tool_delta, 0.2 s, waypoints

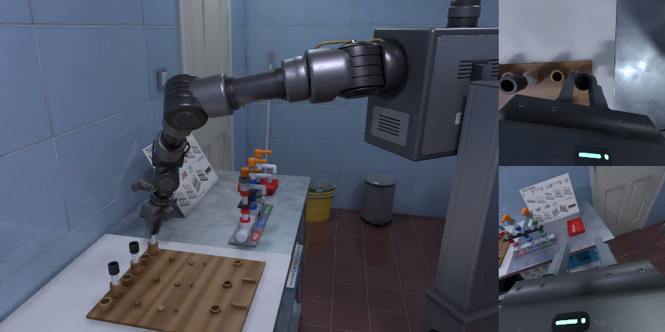R 471 389 1532, -86 35 37, 39 0 92, 48. L -304 592 1088, -32 93 17, 47 0 88, 25. Camera 682, 0 33 94, 100 1 0

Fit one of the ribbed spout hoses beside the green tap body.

R500500500 L508500479500500500475
